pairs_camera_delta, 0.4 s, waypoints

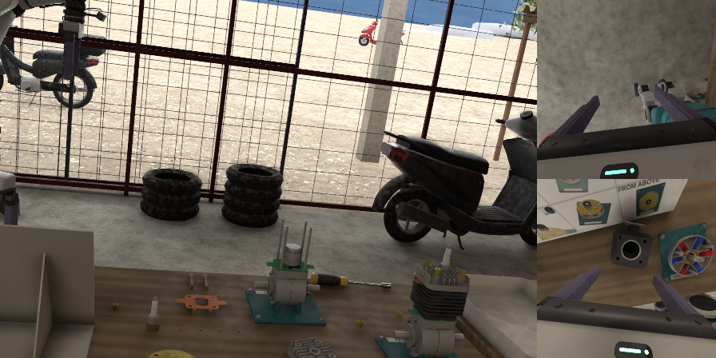R -620 142 1266, -14 96 25, -97 -18 16, 124. L -642 -342 1916, -14 96 24, 17 26 -95, 128. Base. Camera 638, 14 -96 -24

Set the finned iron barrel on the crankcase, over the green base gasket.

R: position x=-12 y=+10 z=-45 rotation rx=-0.1 ry=-0.5 rz=-0.1 | L: position x=+0 y=+0 z=+0 | base forward=+0 left=+0 turn_left=+0.0
